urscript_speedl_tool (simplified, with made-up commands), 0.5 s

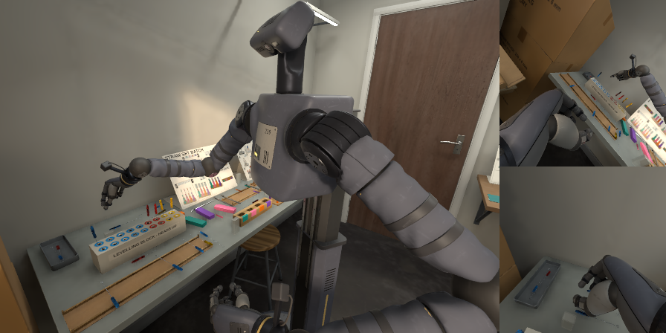R -550 424 783, -38 88 -28, -73 -10 68, 6, tips 15 32 125, 16 61 125, 7 44 74, -10 40 66, -22 39 59. L -51 452 424, -18 24 95, 98 -5 20, 6, tips 15 -32 125, 15 -62 125, 7 -44 74, -10 -40 66, -21 -39 59. Base. Camera 603, 0 32 95, 100 -1 0

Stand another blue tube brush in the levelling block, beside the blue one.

right: speedl(in_tool([-0.085, 0.139, 0.088, 0.18, -0.87, -0.13]), a=5)
right: rq_move(240)
right: set_thumb([0.000, 0.000, 0.000])
right: set_index([0.000, 0.000, 0.000])
right: set_middle([0.000, 0.000, 0.000])
right: set_ring([0.000, 0.000, 0.000])
right: set_little([0.000, 0.000, 0.000])
left: speedl(in_tool([0.000, 0.000, 0.000, 0.00, 0.00, 0.00]), a=5)
left: rq_move(237)
left: set_thumb([0.000, 0.000, 0.000])
left: set_index([0.000, 0.000, 0.000])
left: set_middle([0.000, 0.000, 0.000])
left: set_ring([0.000, 0.000, 0.000])
left: set_little([0.000, 0.000, 0.000])
set_base([0.000, 0.000, 0.000])
